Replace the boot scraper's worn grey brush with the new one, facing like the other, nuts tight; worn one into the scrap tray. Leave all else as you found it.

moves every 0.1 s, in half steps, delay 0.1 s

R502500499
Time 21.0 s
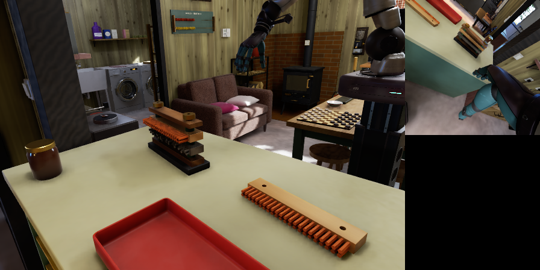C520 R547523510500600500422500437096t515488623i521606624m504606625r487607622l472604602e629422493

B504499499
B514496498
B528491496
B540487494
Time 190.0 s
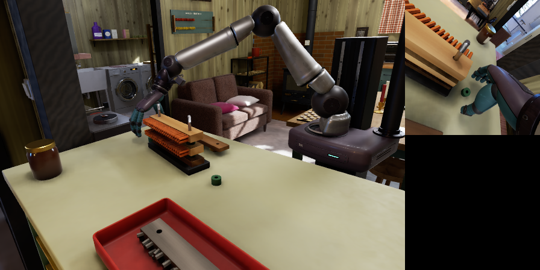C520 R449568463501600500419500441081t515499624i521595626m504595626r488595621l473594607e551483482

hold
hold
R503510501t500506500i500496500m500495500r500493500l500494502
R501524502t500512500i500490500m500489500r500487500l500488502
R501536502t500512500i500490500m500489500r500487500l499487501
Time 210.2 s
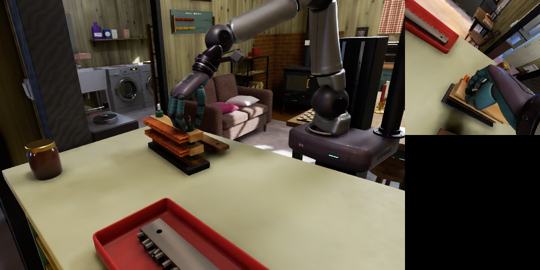C520 R487546411498600501419499441039t515519624i521574626m504574626r488572622l472573610e585465462

R501432506r500512500l501510499
R504428527t500497500l501506499
R509436551500498500500
R513456583500496500500
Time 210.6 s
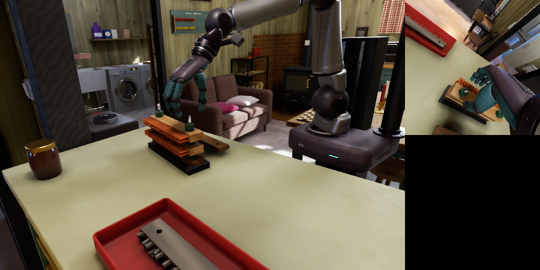C520 R488535414498600501419499441058t515510624i521583625m504583626r487583622l473585609e590464463

R516474608499492498500
R518500622499492498500
R518520626499492498500
R519544618499492498500
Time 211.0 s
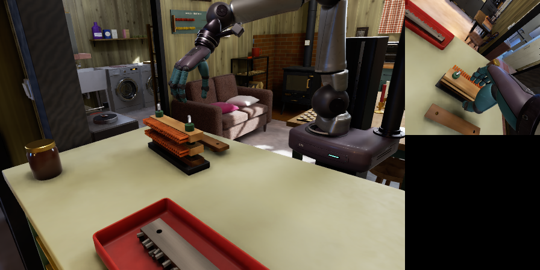C520 R490533433499600500422499438058t515510624i521583625m504583626r487583622l473585609e596463466

R517568605
R514592584499494498500
R511608564
R507612543
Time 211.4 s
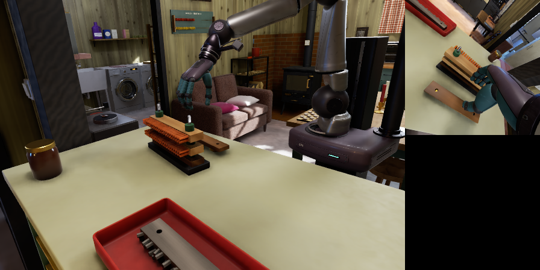C520 R493547449500600499424499435058t515510624i521583625m504583626r487583622l473585609e593463467

R504602527e455510522
R502580514
R503556505
R503534501
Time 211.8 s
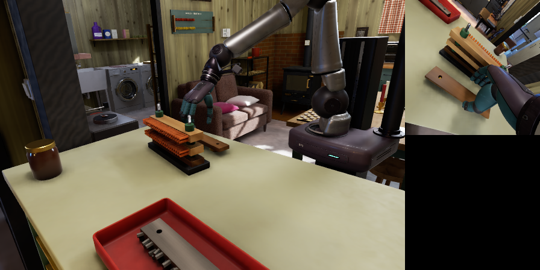C520 R493562452500600499424500435058t515510624i521583625m504583626r487583622l473585609e587464470

R502520499
hold
R501504502
hold
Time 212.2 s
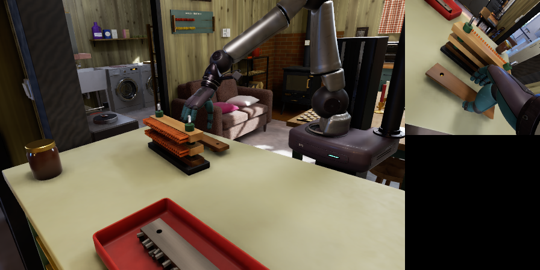C520 R493565452500600500424500435058t515510624i521583625m504583626r487583622l473585609e585465471

hold
hold
R502512499500498500500t500501500i500499500m500499500r500499500l500499500
R502526499
R502536499
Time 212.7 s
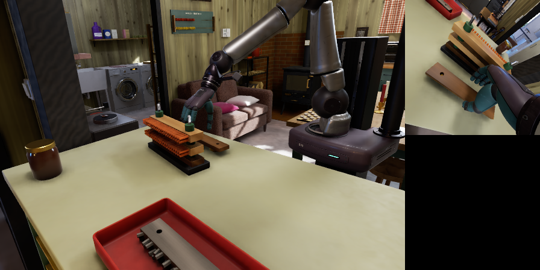C520 R493567452500600500425500434057t515511624i521582625m504583626r488583622l473585609e584465471

R501536502
R501524502
hold
hold
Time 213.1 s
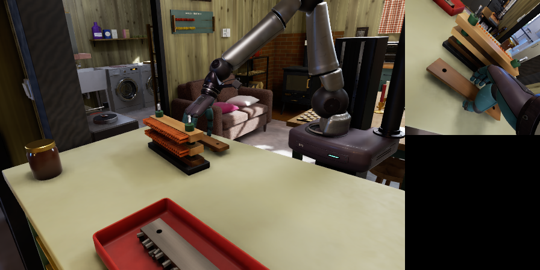C520 R493572452500600500425500434056t515511624i521582625m504582626r488583622l473584609e581466473

R503500501
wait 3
Rt500505500i500495500m500494500r500495500l500494500
hold
Rt500505500i500495500m500494500r500495500l500495500
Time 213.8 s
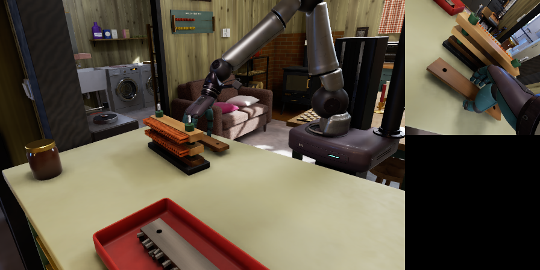C520 R493572452500600500425500434049t515515624i521579625m504578626r488579622l473580609e581466473

Rt500504500i500495500m500494500r500494500l500494500
Rt500504500i500495500m500494500r500494500
Rt500504500i500495500m500494500r500494500l500495500
Rt499500500i500495500m500494500r500494500l500495500
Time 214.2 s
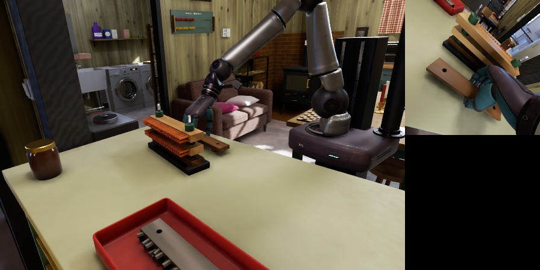C520 R493572452500600500425500434040t515518625i521573625m504572626r488572622l473574609e581466473

Rt500504499i500498499m500498499r500495500l500495500
Rt501512498i500496499m500498498
Rt502519496i499495498m500498498
Rt501519497i499493499m500496499r500496499
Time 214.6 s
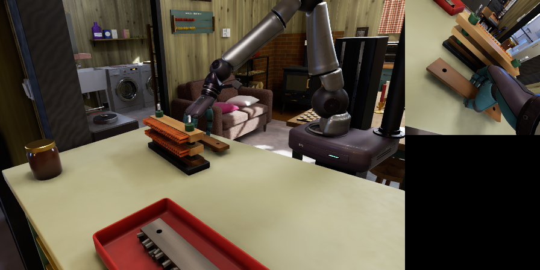C520 R493572452500600500425500434038t516519624i521573625m504571625r487569622l473569609e581466473

R501494502i500491499m501494499l500499500
R501486502
R501470502t499517496i500490498
R502454499
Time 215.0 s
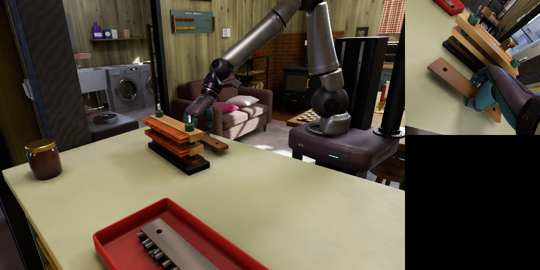C520 R493570452500600500425500434037t516519624i521572625m504571626r487568622l473568609e582466472

R501426497
R497402495
R492382488
R487374482
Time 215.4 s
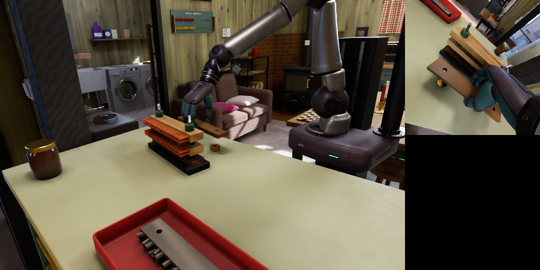C520 R493555451500600500425500434037t516519624i521572625m504570626r487568622l473568609e590464469

R475376470
R463386456
R449410436
R437438419
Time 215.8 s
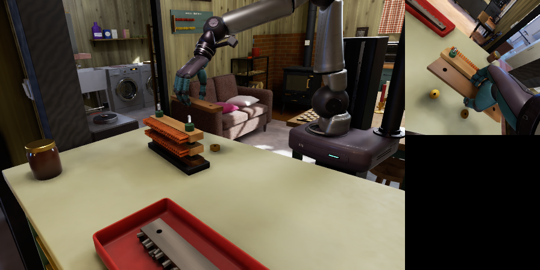C520 R487536444500600500425500434037t516519624i521572625m504570626r487568622l473568609e591463468

R433470415
R437494419
R454512440
R471520463
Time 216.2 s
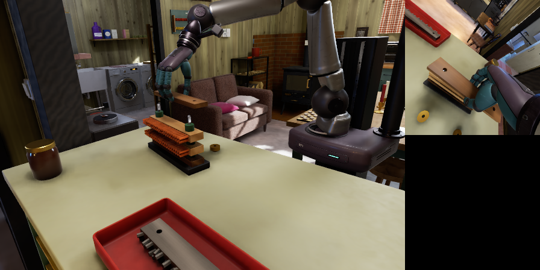C520 R476533430500600500425500434037t516519624i521572625m504570626r487568622l473568609e580466466

R488518484
R497514495t498518496i500492498m500495498r501496499
hold
R503504501
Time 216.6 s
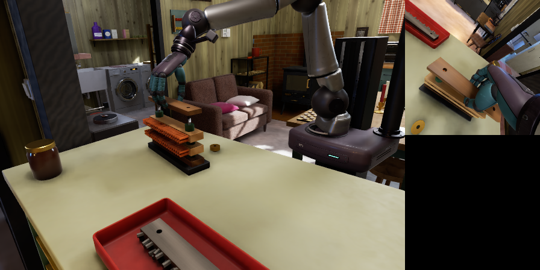C520 R474536428500600500425500434037t515519624i521572625m504571625r488569622l473568609e577467466

hold
hold
hold
R501502502
R499506503
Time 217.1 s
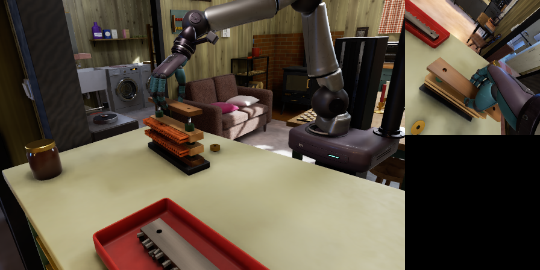C520 R474536428500600500425500434037t515519624i521572625m504571625r488569622l473568609e577467466

R499508503
R501508502
R503506501
R503506501
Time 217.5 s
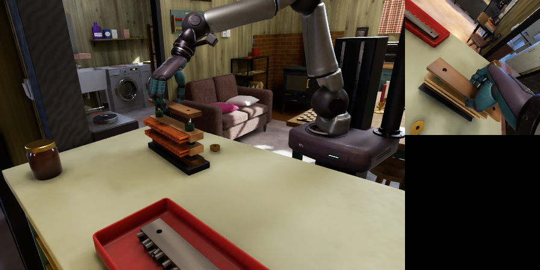C520 R474538428500600500425500434037t515519624i521572625m504571625r488569622l473568609e577467466

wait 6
R503498501
hold
hold
R503502501500498500500
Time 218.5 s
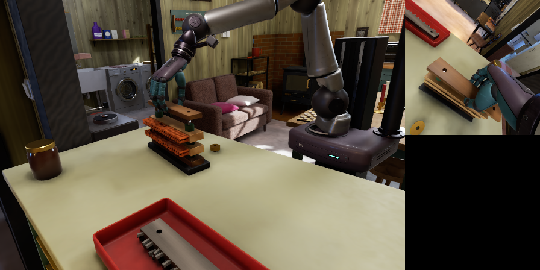C520 R474538428500600500425500434037t515519624i521572625m504571625r488569622l473568609e577467466

R503506501
R503510501
R503512501
R503516501
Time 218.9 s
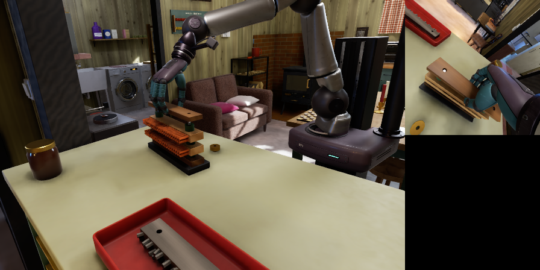C520 R474540428500600500425500433037t515519624i521572625m504571625r488569622l473568609e576467466

R503518501
R501516502
R501514502
hold
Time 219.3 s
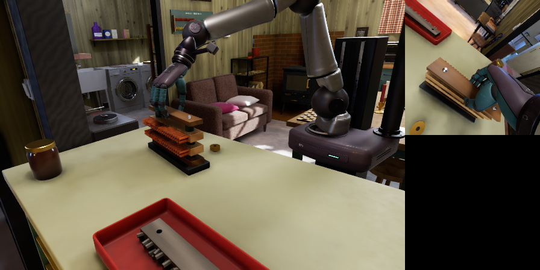C520 R474543428500600500425500433037t515519624i521572625m504571625r488569622l473568609e575467466

R503504501
hold
hold
Rt500513497i500494499m500497499r500496499
Rt500505500i500498500m500499500r500499500
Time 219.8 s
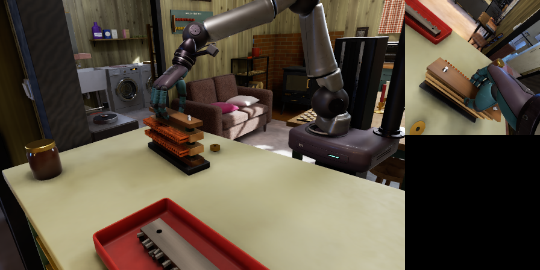C520 R474544428500600500425500433038t515519624i521572625m504571625r488569622l473568609e575467466

R501496502t500499500i500501500m500501500r500501500l500501500
R501494502t500497500i500503500m500503500r500503500l500504500
R503486501t500496500i500505500m500505500r500505500l500506500
R503474501500498500500t500493500i500508500m500509500r500512499l501511500
R511460504500494500500t500496500i500506500
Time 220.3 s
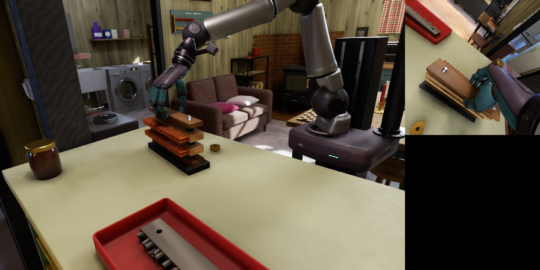C520 R474542428500600500426500433048t515514624i521578625m504577626r488575622l473575609e576467466

R519450507500490500500l500507500
R536454511500480500500t500501500r500502500l499505500
R552464517500470500500
R566480522500462500500l500502500
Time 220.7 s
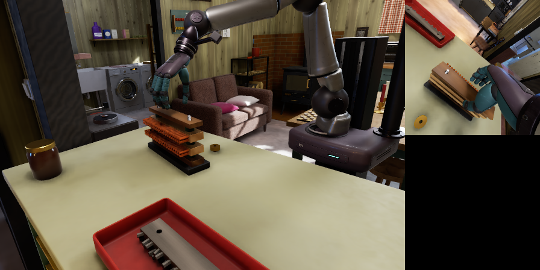C520 R479535430500600500433500426054t515512624i521581625m504581626r488582622l472583609e580466467

R574492525500458500500
R576508526500456500500
R576524526499454498500
R576548524499456498500
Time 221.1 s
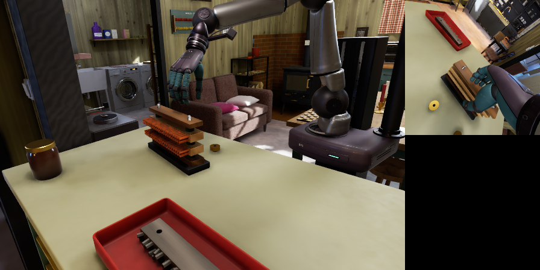C520 R491535434500600500454500411053t515513624i521581625m504581626r488582622l473584609e586464469

R570572522499458498500
R560596518500466500500
R545612516500472500500
R530612512500482500500
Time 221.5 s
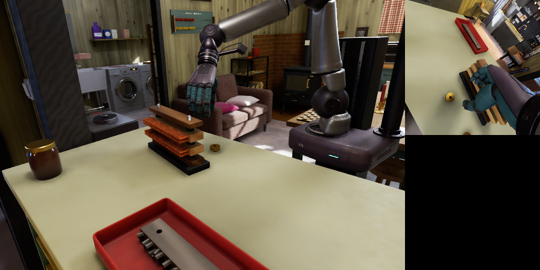C520 R502550437500600500474500403053t515513624i521581625m504581626r488582622l473584609e586464470

R519604507500490500500
R511582504
R505558502500498500500
R503534501
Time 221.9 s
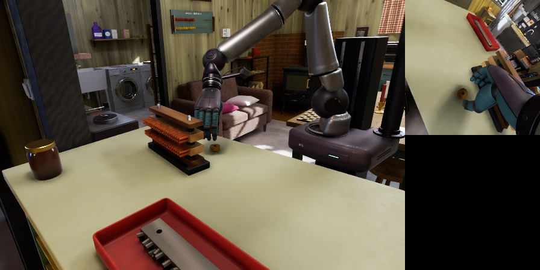C520 R504565437500600500479500402053t515513624i521581625m504581626r488582622l473584609e580466472

R503520501
hold
hold
R501500502
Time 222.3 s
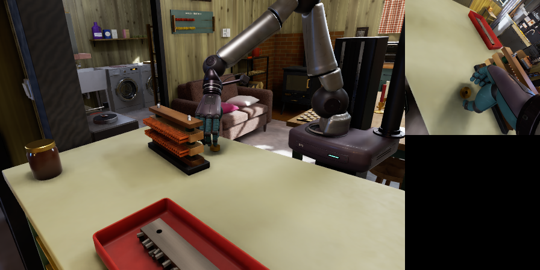C520 R504568438500600500479500402053t515513624i521581625m504581626r488582622l473584609e578467473

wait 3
R501512502t500504500i500496500m500496500r500496500l500496500
R502526504t500509499i500495500m500497499
R504536503t500503500i500497500m500497500
R504536503t500510499i499495500m500497500
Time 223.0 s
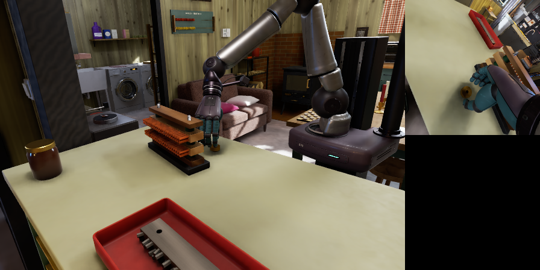C520 R504571438500600500479500402044t515518624i521577625m504578625r488579622l473580609e576468474

R504524503t500498500i499500500m500499500r500499500
Ri500501500
hold
hold
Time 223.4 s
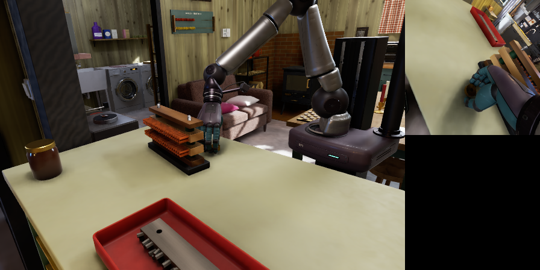C520 R504575438500600500479500402044t515518624i521577625m504577625r488578622l473580609e575468474

hold
Rt500505500i500494500m500494500r500494500l500494500
Rt500511500i500488500m500488500r500488500l500488500
Rt500511500i500488500m500489500r500489500l500488500
Rt500504500i500499500m500500499r500495500l500495500
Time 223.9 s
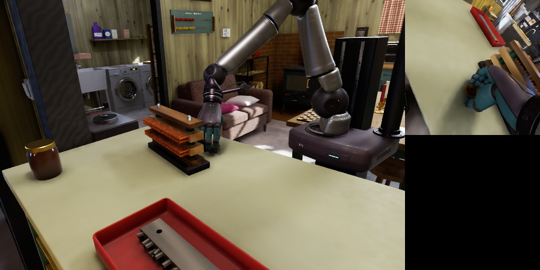C520 R504575438500600500479500402030t515524624i521569625m504569625r488569622l472571609e575468474

Rt501510498i500497499m500500499r500498500l500498500
Rt501518495i499493498m500498499
Ri499490497m500496499
R500494500t501517495i499487496m500493498r500497500l500497500
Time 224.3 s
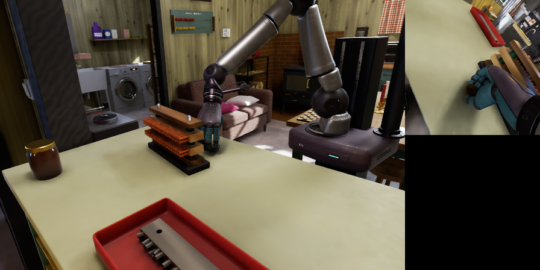C520 R504575438500600500479500402026t515528624i521569625m504569625r488566622l472568609e575468474

R500486500
R500468500i500488497
R503450501
R502420499
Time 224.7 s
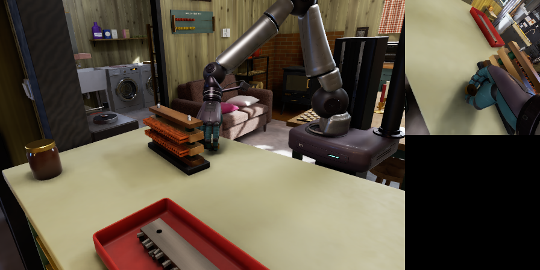C520 R504572438500600500479500402025t515528624i521569625m503568625r488563622l472565609e577467473

R500394496
R494374487
R489368481
R480370467
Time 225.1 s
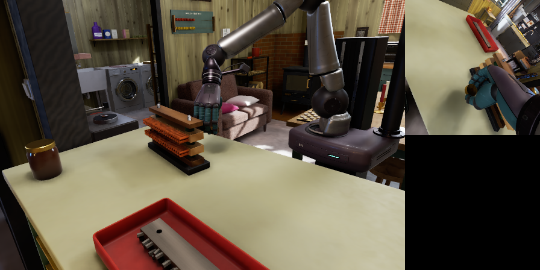C520 R503554437500600500479500402025t515528624i521568625m503568625r488563622l472565609e586465470

R470378452
R457400429
R448428414
R442462406
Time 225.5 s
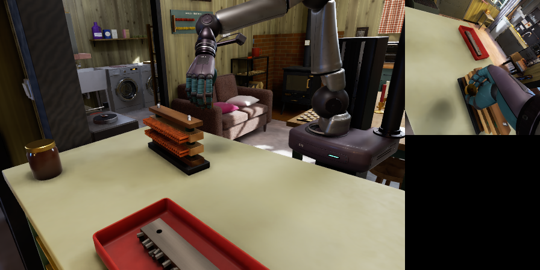C520 R498534428500600500479500402025t515528624i521568625m503568625r488563622l472565609e583465469

R443488408e426524493
R455510429
R471520454
R487520477
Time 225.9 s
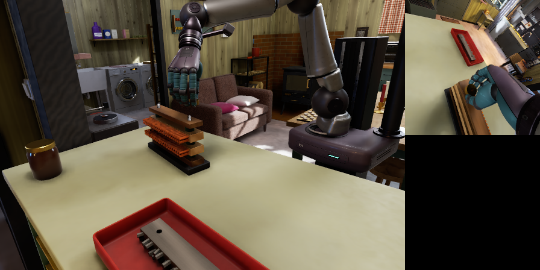C520 R488533413501600500479500402025t515528624i521568625m503568625r488563622l472565609e572469468

R497514493
hold
hold
hold
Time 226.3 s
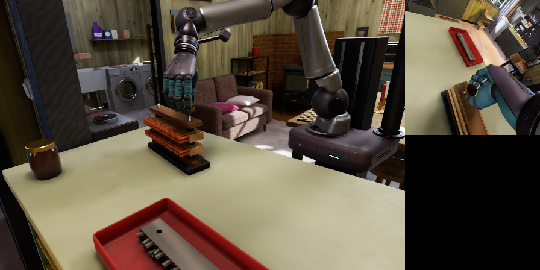C520 R487535411500600500479500402025t515528624i521568625m503568625r488563622l472565609e571469467

hold
R503502501
R503506501
R503508501
R503508501
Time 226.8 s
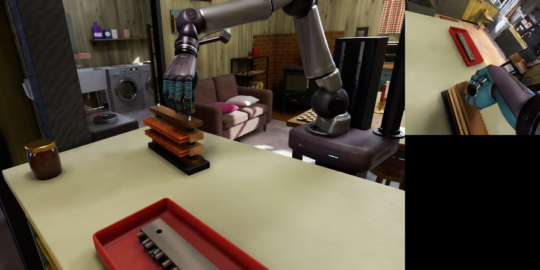C520 R487536411500600500479500402025t515528624i521568625m503568625r488563622l472565609e571469467

R501506502
R501506502
hold
R503502501
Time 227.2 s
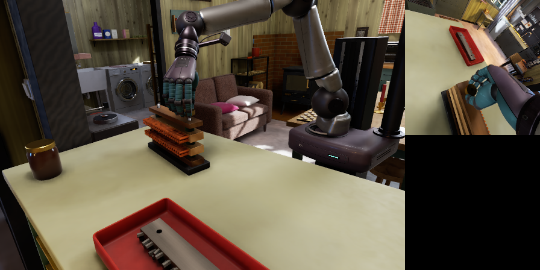C520 R487538411500600500479500402025t515528624i521568625m503568625r488563622l472565609e571469468

hold
hold
hold
R503502501
R504506503500504500500t503516495i499488497
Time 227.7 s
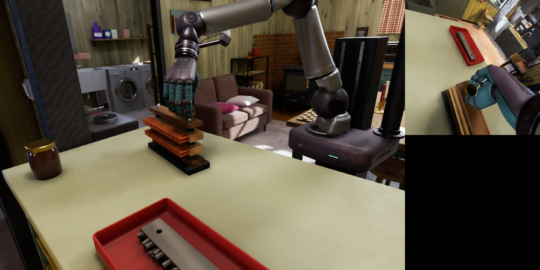C520 R487538411500600500479500402025t515528624i521568625m503568625r488563622l472565609e571469468

R503506501500524500500
R503502501500548500500
R503502501500578500500
R504502498500596500500
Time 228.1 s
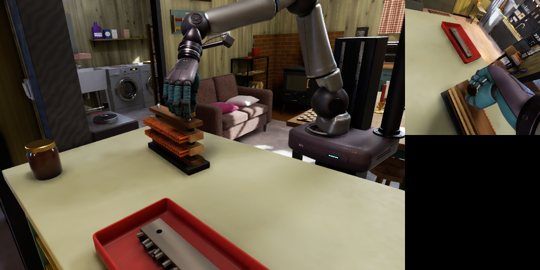C520 R487539411500600500457500410025t516528624i521568625m503568624r488563622l472565609e577467466

R504502498500602500500
R502502499500598500500
R502502499500594500500
R502502499500592500500
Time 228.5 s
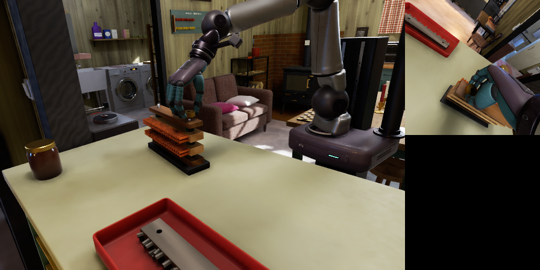C520 R487539411501600500414501449025t516528624i521568625m503568624r488563622l472565609e588464461

R502502499501590502500
R502502499501586502500
R502500499501578502500
R500500500501556502500
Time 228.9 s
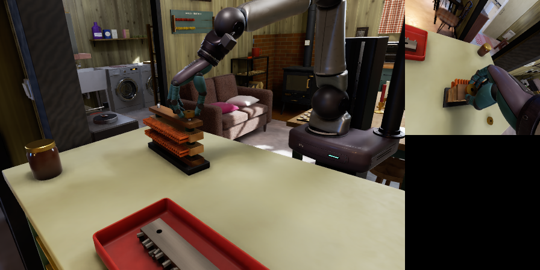C520 R487539411500600499400500497025t515528624i521568625m503568624r488563622l472565609e590464456

hold
hold
R501500502502504499500
hold
